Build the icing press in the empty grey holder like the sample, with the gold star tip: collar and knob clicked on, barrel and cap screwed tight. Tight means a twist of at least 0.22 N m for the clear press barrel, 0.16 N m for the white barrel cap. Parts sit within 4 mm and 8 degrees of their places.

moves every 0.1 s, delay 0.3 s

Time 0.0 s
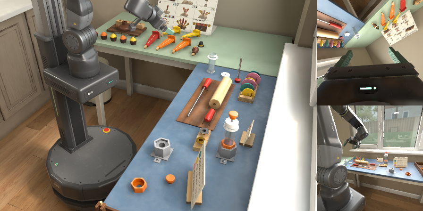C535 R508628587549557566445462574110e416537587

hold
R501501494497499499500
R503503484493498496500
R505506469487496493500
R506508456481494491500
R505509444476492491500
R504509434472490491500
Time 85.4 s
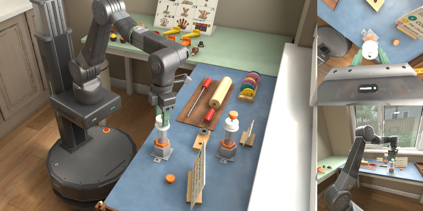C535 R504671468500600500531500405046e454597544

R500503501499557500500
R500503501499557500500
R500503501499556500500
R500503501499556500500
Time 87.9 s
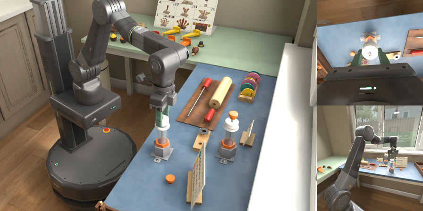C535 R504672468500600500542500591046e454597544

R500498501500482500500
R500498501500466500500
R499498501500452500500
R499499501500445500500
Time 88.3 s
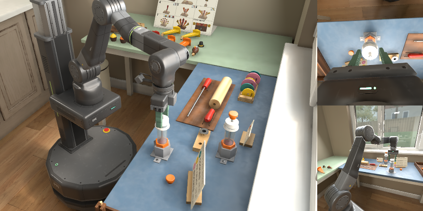C535 R504672468500600500532500595055e454597544

R499499501500443500500
R499499501500443500500
R499499501500443500500
R499500500500443500500
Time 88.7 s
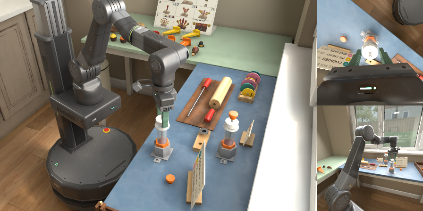C535 R504672468500600500463500593055e454596544

R500500500500443500500
R500499501500443500500
R500499501500443500500
R499499501500443500500
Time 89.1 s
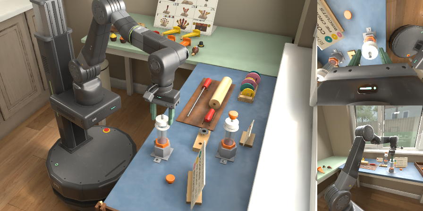C535 R504672468500600500406500535055e454596545

R499500501500443501500
R499499501500443501500
R500499501500443500500
R500499501500443500500
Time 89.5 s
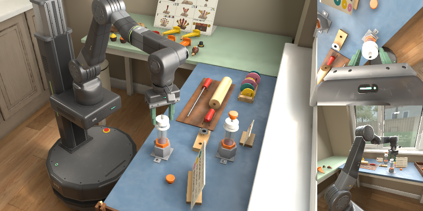C535 R504672468500600500411500454055e454596544

R499500501500443500500
R499500501500443500500
R499499500500443500500
R500499501500443500500
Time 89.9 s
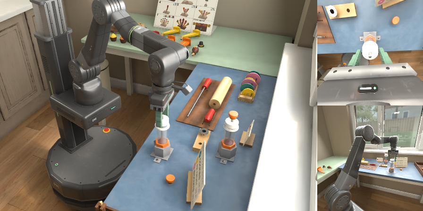C535 R504672468500600500475500403055e454596544

R500499501500443500487
R500499501500446500500
R499499501500452500500
R499500501500470500500
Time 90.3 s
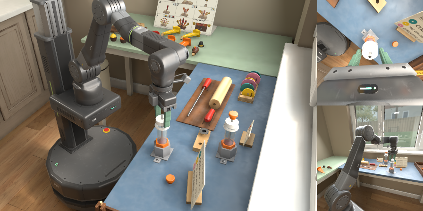C535 R504672468500600500555500416055e454596544

R499499501499488500500
hold
R500500500500502500494
R500501500500509500500
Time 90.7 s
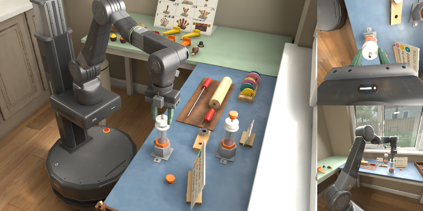C535 R504672468500600500591500459046e454597544

R499503501500519500500
R499503501500535500500
R499504501500549500500
R499504501500556500500
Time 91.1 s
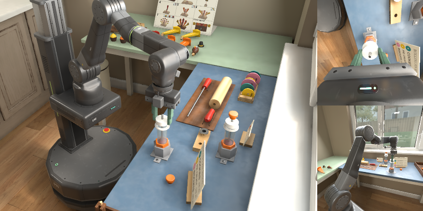C535 R504672468500600500588500452046e454597544

R499504501500557500500
R499504501500558500500
R499504501500558500500
R499504501500558500500
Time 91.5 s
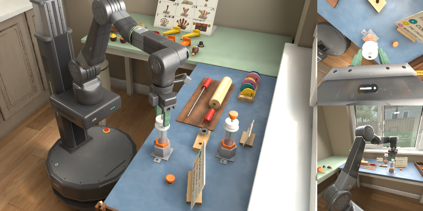C535 R504672468500600500536500407046e454597544

R499504501500558500500
R499504501500558500500
R499504501500558500500
R499504501500558500500
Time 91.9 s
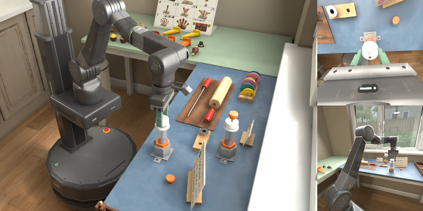C535 R504672468500600500455500411046e454597544

R499504501500558500500
R499503501500558500500
R500503501500558500500
R500503501500558500500
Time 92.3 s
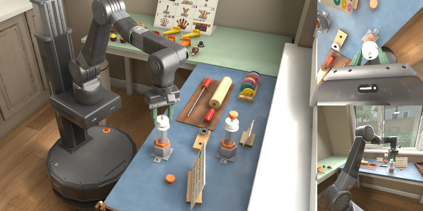C535 R504672468500600500404500474046e454597544

R500502501500558500500
R500502501500558500500
R500502501500558500500
R500501501500558500500
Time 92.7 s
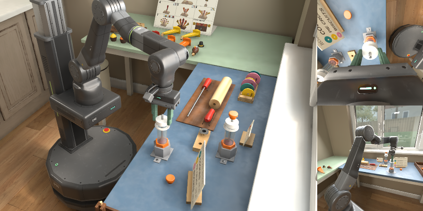C535 R504672468500600500416500554046e454597544

R500501501500558500510
R500501501500557500509
R500501501500552500500
R499500501500533500500
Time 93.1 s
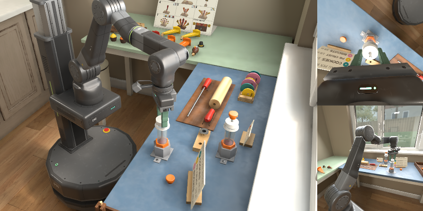C535 R504672468500600500484500599046e454597544

hold
hold
R500499501500500500500
hold
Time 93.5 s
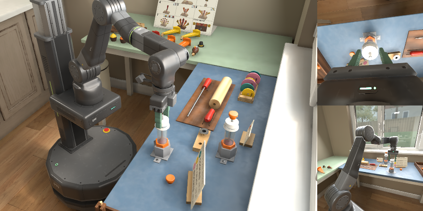C535 R504673468500600500543500590055e454597544

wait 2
R499499501499492500500
R499498501499482500500
R500498501500466500500
R500499500500452500500
R499500500500445500500
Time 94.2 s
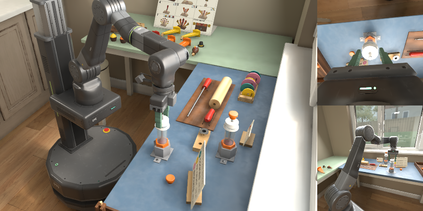C535 R504672468500600500536500593055e454597544

R499499501500443500500
R499499501500443500500
R500499501500443500500
R500500501500443500500
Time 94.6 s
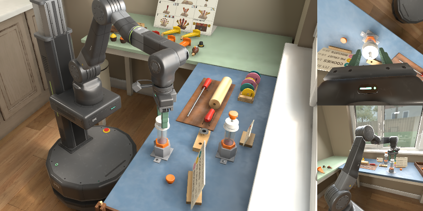C535 R504672468500600500467500595055e454596544

R500500501500443501500
R499499501500443501500
R499499501500443500500
R499499501500443500500
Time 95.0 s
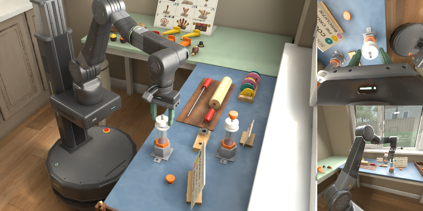C535 R504672468500600500408500539055e454596544

R499499501500443500500
R500499501500443500500
R500499500500443500500
R500500500500443500500
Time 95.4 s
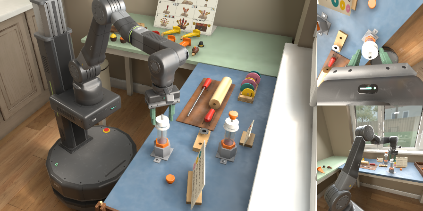C535 R504672468500600500409500458055e454596545

R499500501500443501500
R499499501500443501500
R500499501500442500500
R500499501500443500500
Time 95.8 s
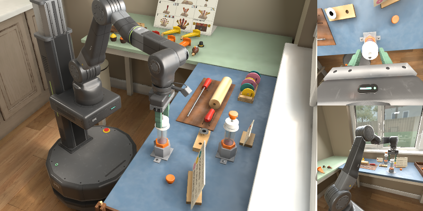C535 R504672468500600500471500404055e454597544

R499499501500443500487
R499499501500444500500
R499499501500448500500
R500499501500466500500
